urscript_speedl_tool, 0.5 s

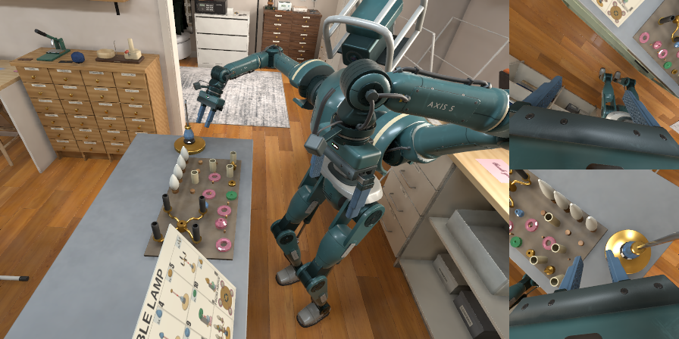R -185 601 1068, -33 86 -38, -76 0 65, 42. L 170 362 406, 0 100 0, -40 0 92, 110. Base. Camera 763, 3 62 79, 100 -5 0

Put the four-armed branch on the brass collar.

speedl(in_tool([0.119, -0.178, 0.084, 0.31, -0.05, -0.55]), a=5) # right
rq_move(158) # right
speedl(in_tool([0.000, 0.000, 0.000, 0.00, 0.00, 0.00]), a=5) # left
rq_move(0) # left
set_base([0.000, 0.000, 0.000])
